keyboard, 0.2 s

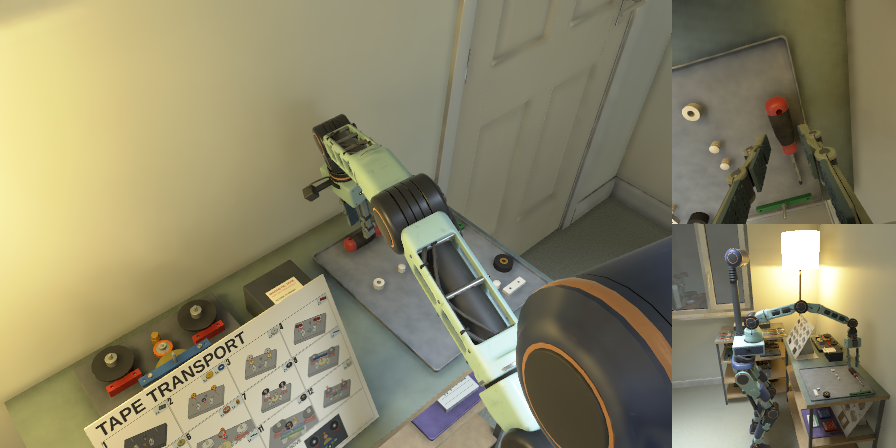R 51 982 1017, 20 97 17, -63 0 77, 40. Base. Camera 1056, 0 70 72, 100 0 0

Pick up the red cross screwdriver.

-
